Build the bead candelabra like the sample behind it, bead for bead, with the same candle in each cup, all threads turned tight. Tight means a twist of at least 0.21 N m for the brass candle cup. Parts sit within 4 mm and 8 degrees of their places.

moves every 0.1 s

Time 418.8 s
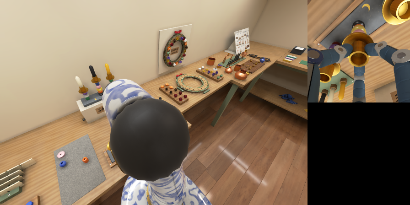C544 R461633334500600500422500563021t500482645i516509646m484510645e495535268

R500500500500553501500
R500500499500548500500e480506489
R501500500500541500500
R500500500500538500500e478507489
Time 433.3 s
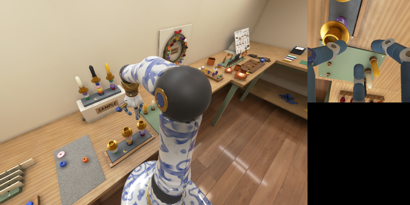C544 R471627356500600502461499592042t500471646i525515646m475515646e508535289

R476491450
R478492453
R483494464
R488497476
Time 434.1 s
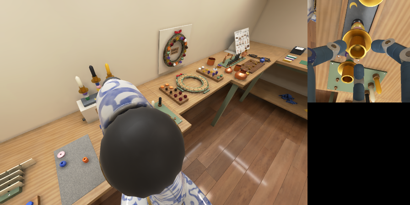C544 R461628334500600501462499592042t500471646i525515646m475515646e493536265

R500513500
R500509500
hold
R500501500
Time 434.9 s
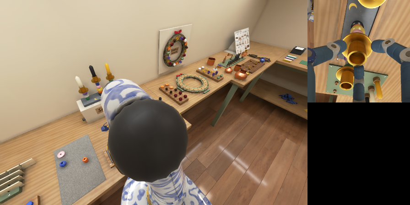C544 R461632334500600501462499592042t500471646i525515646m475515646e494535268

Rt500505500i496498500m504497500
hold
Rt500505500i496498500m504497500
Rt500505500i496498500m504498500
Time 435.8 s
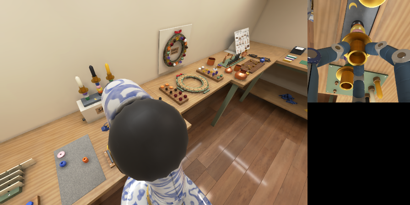C544 R461632334500600501462499592027t500476647i517509647m481511647e494535268

Rt500513495i486492492m515491492
Rt500522489i476486483m526485483
Rt500520491i477487485m524486485
R500500500t500521489i475485482m526484482
Ri476485483
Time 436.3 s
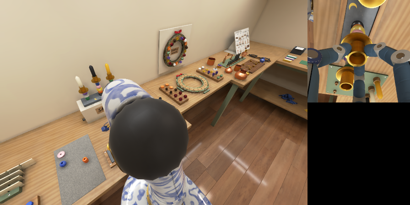C544 R461632334500600501462499592022t500479646i514509645m484511646e494535268

Rt500521489
Ri475485482m526483482
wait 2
R500500500500504500500
R500500500500508500500
R500500500500510500500
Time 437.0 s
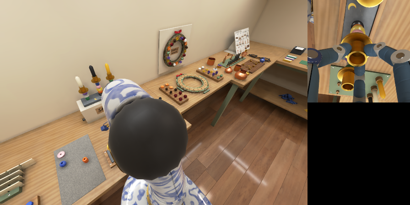C544 R461632334500600501466499594022t500479646i514508645m484511646e494535268

R500500500500510500500t500523488i473485481m527481481
R500500500500511500500t500526485i470484477m529479477
R500500500500511500500t500528483i466483473m531476473
R500500499500511500500t500529483i465483472
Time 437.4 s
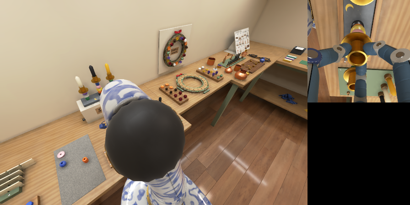C544 R461633335500600500482500598021t500480646i516506645m487513645e493536268

R499500499500510500500m529474473e494502496
R499500500500506500500t500529483i464485472
hold
R500499500500501500500m528471473
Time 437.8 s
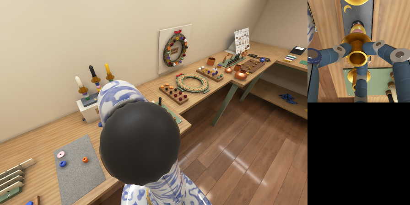C544 R461632334500600500491500600021t500480645i516505645m488514645e492536267

hold
Rt500523488i470489481m525479480
Rt500508496i489496495m508491495
Rt500499500i500500501m499500500
Rt500499500i501500500m499500500
R499500499t500499500i501501500m499500500
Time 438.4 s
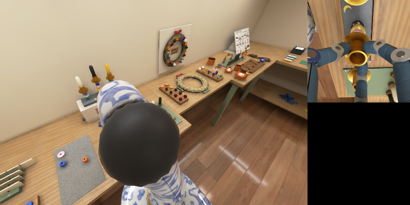C544 R461632334500600500491500600026t500477646i518506646m486515646e492536267

Rt500498499i501501499m499500499
Rt500495500i505504500m494501500
Rt500494500i506506500m492500500
Rt500497501i505506501m491499501
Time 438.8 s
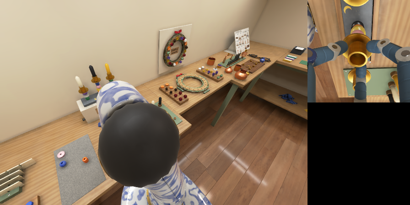C544 R461632334500600500492500600034t500473646i522509646m481516646e492536267

Rm495499501
R500499500i501502501m498499501
R500492500i500502500
R501484501t500502500i497500500m502498500
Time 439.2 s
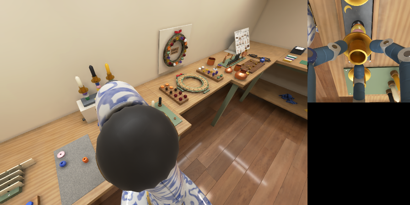C544 R461630334500600500491500600039t500472646i524514647m476515647e491536266

R503478507500496500500t500504500i495498500m504497500
R507479514500491500500t500504500m504497500
R511488524500487500500t500503499i496497498m505497498
R514499530500484500500t500512495i485491492m516491492
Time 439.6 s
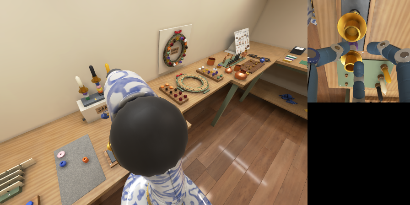C544 R464623342500600500477500597028t500477646i518511646m481511646e494535269

R515505534500483500500t500502500i497498499m503498499
R515507534500482500500t500506498i491495497m508495497
R516508533501482500500t500495503i508505504m492504504
R516509533501482500500t500496502i507504503e530507540
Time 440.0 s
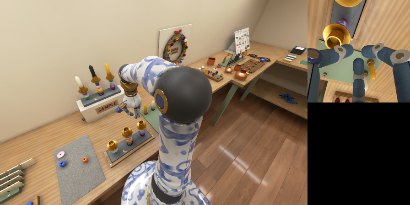C544 R471627356500600500451500587019t500481645i514508644m486508644e508535288

R515508533501483500500e529510540
R515508533501483500500
R515508532501482499500
R515509532501482499500
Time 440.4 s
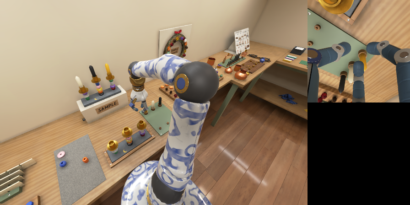C544 R478630370500600500430500571028t500478647i519511646m481511646e519541305

R515509533501483500500
R515508533501483500500
R516508533500482500500
R515508532501482500500
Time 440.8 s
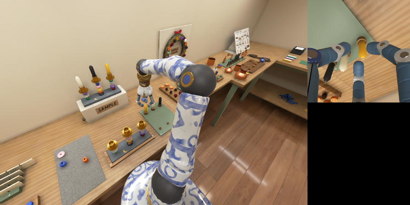C544 R484634383499600500415500553028t500478647i519511646m481511646e526549318

R515509532501483500500e513522525
R515508532501483499500
R516508533501482499500
R515508531501483500500
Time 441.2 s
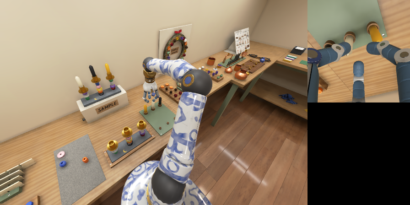C544 R491637397500600500404500528028t500478647i519511646m481511646e530558329

R511507525501486500500
R508505519501490500500
R505502510500494499500
hold
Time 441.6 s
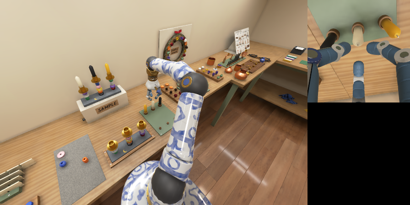C544 R495640406500600499401500512028t500478647i519511646m481511646e531565335

R500499500501500500500
hold
hold
R499500500
hold
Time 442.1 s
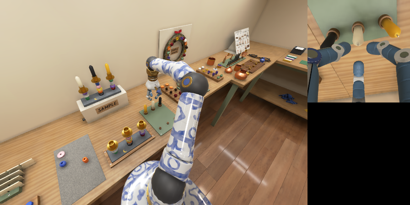C544 R495639406500600500401499512028t500478647i519511646m481511646e531564335

hold
R499499500
hold
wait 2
R501507498
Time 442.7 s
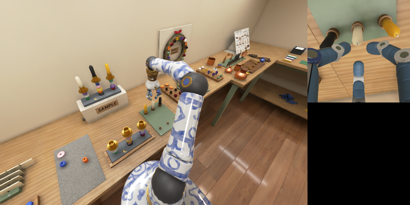C544 R494640406499600500401499512028t500478647i519511646m481511646e531564335

R501516497
R501524498
R500528499e505510507
R500524500
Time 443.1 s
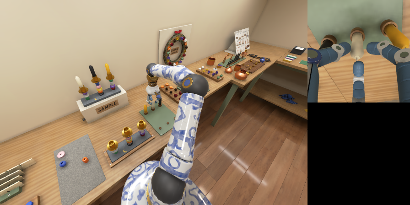C544 R495649405500600500401500512028t500478647i519511646m481511646e533567336

R500516500
R500507499
hold
hold
Rt500503500i498499500m502499500
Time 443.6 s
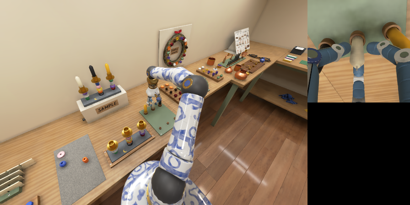C544 R495653405500600500401500513028t500478647i519511646m481511646e533568337

Rt500505500i496498500m504498500
Rt500505500
Rt500505500i496498500m504498500
Rt500505500i496498500m504498500
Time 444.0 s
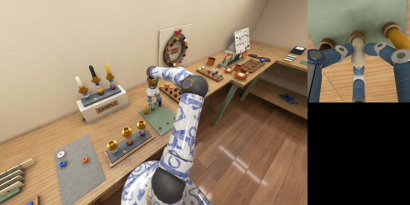C544 R495653405500600500401499513020t500483647i515509646m484510647e533568337

Rt500499500i496498500m499500500
Rt500502499i499499500m501499499
Rt500510496i490494495m512493494
Rt500518491i482489488m521488487
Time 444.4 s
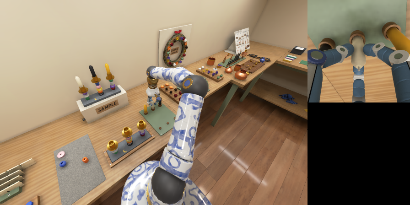C544 R495653405500600500401499513017t500484647i513508647m484509647e533568337

Rt500516492m520488488
hold
Ri483490489m518488489
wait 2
R500492500
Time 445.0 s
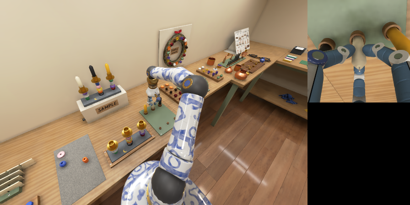C544 R495653405500600500401500513015t500485646i513508646m486509646e533568337

R500483500
R499474499500499500500
R498469496
R493463488500498500500
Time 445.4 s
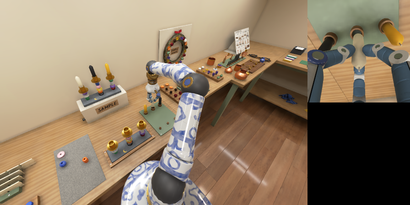C544 R494643404499600500401499512015t500485646i513507646m486509646e532564334

R488460480500497500500e497480482
R483462472500497500500t500516492i482490488m519486488e497479479
R479467466499497500500t500518490i479489486m521485486
R476475461499496500500t500520489i477487484m524484484
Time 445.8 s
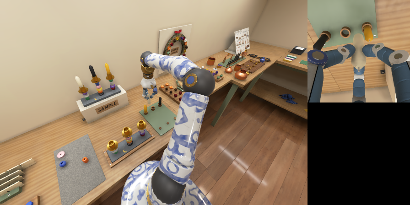C544 R487627393500600501400499507015t500485646i512508646m485509646e530555324

R474482457499496500500t500521488i476487483m525483482
R473485455499497500500
R472487455499497500500e490481471
R472487454499497500500e490483471
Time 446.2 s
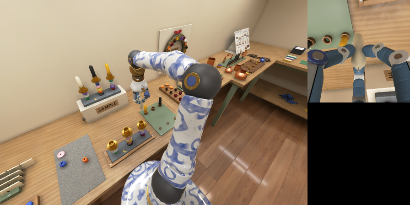C544 R477621377500600501400500503015t500486646i512508645m485509646e526545311

R473487455499497501500
R472486455499496501500
R472486455499496500500
R473486455499497500500e487489470
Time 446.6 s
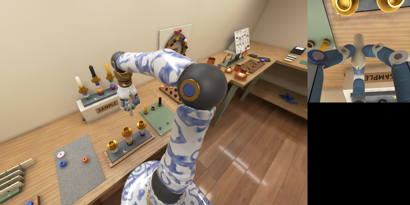C544 R465615357500600501400500497015t500486646i512508645m485509646e519538296

R473488455499497501500e496494479
R473493454499497501500
R472499454499497501500
R473507455499497500500
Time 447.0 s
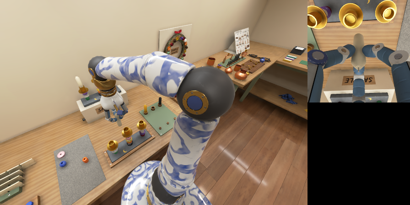C544 R452611336500600501400500492014t500486646i512508645m485509646e518536290

R475512459499497500500
R480511468499497501500
R488507479499498501500e495499496
R495504490
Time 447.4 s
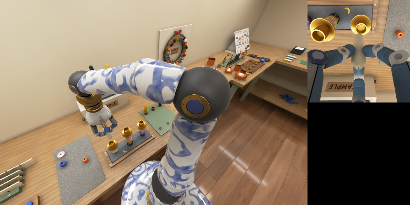C544 R443616322500600501401500489014t500486646i512508645m485509646e516536288

Rt500518490i480488486m522485485
Rt500514492i484490490m518487489
hold
Ri484491490
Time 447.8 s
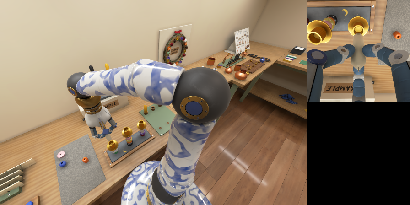C544 R443616321500600500401500489015t500485646i512507646m485509646e515536288

hold
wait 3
R501505500
R501511500
R500515499
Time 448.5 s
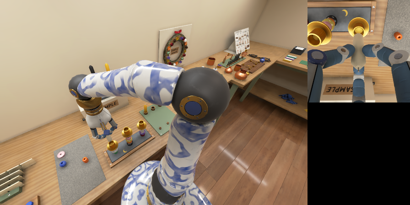C544 R443619321500600500401500489015t500485646i512507646m485509646e515536288

R500516499
R500514500
R500510500t499517491i481490488m520486487
R500509500t499515492i484491490m518487489
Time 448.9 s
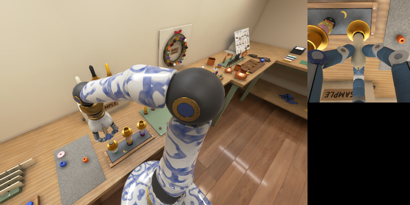C544 R443625321500600500401500489015t500485646i512507645m485508646e512535287

R500509500
R500509500
R500508500
R500505500
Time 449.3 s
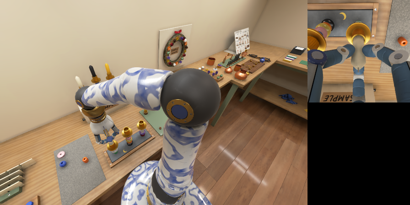C544 R443629321500600500401500489015t500485646i512507645m485508646e510535286

hold
hold
Rt499512494i487492492m515490491
Rt500504499i495497498m505496498
Rt500499500i501500500m499500500
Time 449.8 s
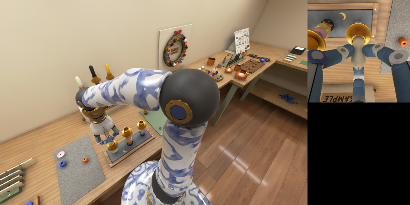C544 R443629321500600500401500489016t500484646i513507646m485509646e510535286

Rt500499500i501501500m499501500
Rt500499500i501501500m499501500
Rt500498500i502501500m498501500
Rt500496500i503502500m497502500
Rt500496499
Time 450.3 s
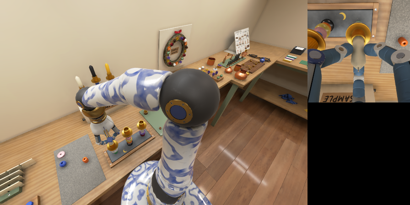C544 R443629321500600500401500489022t500481647i515509646m482510647e510535286

Ri503502500m499501500
Rt500498500
R500499500i502501501
R500492500
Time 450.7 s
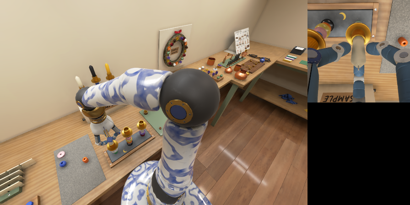C544 R443629321500600500401500489028t500478646i519511646m481511647e510535286

R500482501e510501504
R502468504e515502506
R505461509500499500500e517503508
R513476524e510502506
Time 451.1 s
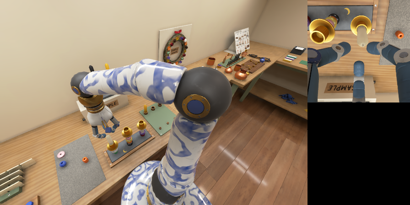C544 R445615324499600500401499488029t500478646i519511647m481511647e516536289

R520497540e499500502
R523510547e489499499
R523515547e482498499
R523516547e489501512
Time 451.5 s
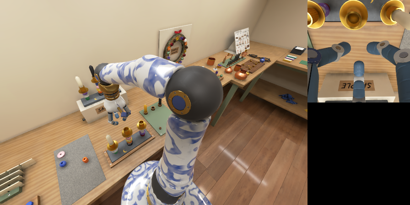C544 R455620343499600499401499488029t500478646i519511647m481511647e513536290

R523516546e507508531
R524519547
R523519546
R522518546
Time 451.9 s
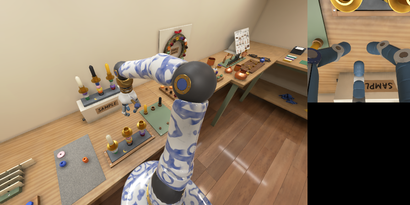C544 R465627363499600499401499488029t500478646i519511647m481511647e518541305

R523518546501499499500
R523518547
R523518546
R523518545
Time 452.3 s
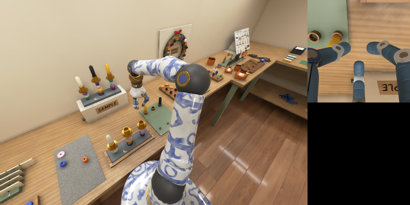C544 R475635383500600499401499487029t500478646i519511647m481511647e523550320

R521517543e509524528
R516513533e507519522
R510508521
R505504510
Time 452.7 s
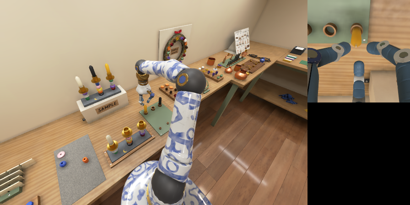C544 R481639394499600499401499487029t500478646i519511647m481511647e526558330

hold
hold
hold
Rm499500500
R499501500
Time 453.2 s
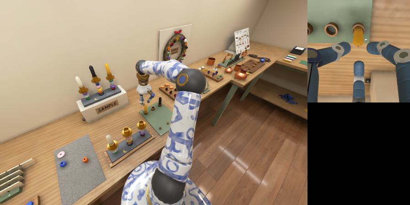C544 R481640395500600500401500487029t500478646i519511647m481511647e526558330

R499507500
R499515499
R499523499
R500528500
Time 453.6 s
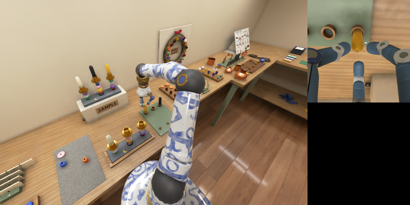C544 R481646395500600500401500487029t500478646i519511647m480511647e526560332

R500524500
R500515500
R500507500
hold
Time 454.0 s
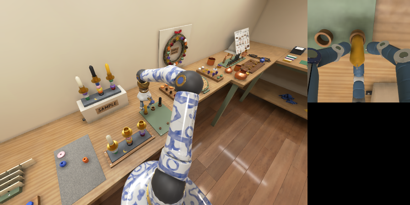C544 R481653395500600500401500487029t500478646i519511647m480511647e526562334

hold
Rt500503500i497498500m503498500
Rt500505500i495497500m504497500
Rm504497500
Rt500505500i495497500m505497500
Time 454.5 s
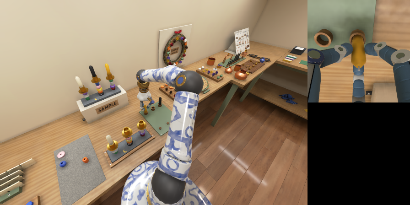C544 R481653395500600500401500487021t500482647i515509647m483509647e526562334

Rt500505500i495497500m505498500
Rt500499500i499499499m505498500
Rt500507496i489494493m510494494
Rt500516491i480488486m519489487
